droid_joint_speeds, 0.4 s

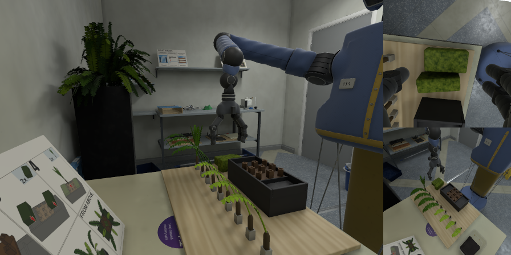R joints 121 44 -125 128 -67 9 -12, 601 -235 915, 0 1 -100, -100 -4 0, 121, tips 0 -72 176, 15 71 178, -15 71 178. Torso joints 627. Base. Camera 992 532 1132, -27 -94 -19, -96 28 -2

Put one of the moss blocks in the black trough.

[-0.05, 0.01, -0.02, -0.01, 0.02, -0.06, -0.03, 0.20, 0.000, 0.000, 0.000, 0.000, 0.000, 0.000, 0.000, 0.000, 0.000, 0.000, 0.000, 0.000, 0.000]
